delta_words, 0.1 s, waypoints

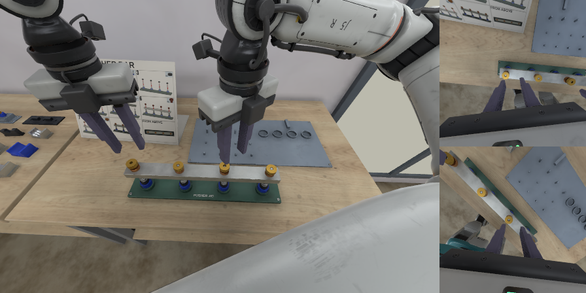R 32 287 223, 0 100 0, 81 0 58, 40. L -208 270 233, -1 100 0, 98 0 20, 40. Base. Head -20 50. Camera 480, 0 77 64, 100 0 0

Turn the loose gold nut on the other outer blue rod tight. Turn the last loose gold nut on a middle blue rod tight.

R left 11 down 10 ccw 25 L left 11 down 10 away 1 ccw 25 B500500500 E501500
